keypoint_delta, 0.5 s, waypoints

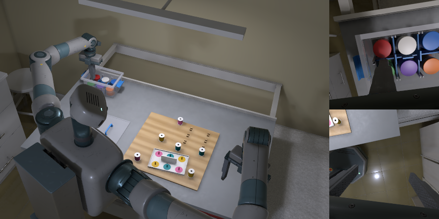R 320 1068 728, 0 100 0, 77 0 -64, 128. L -374 1360 1691, 0 100 1, 94 0 -34, 0. Base. Camera 1431, 3 69 72, 100 -4 0

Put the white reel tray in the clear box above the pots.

R500500500500500500500500500 L489500470501501498501501498 B500500500
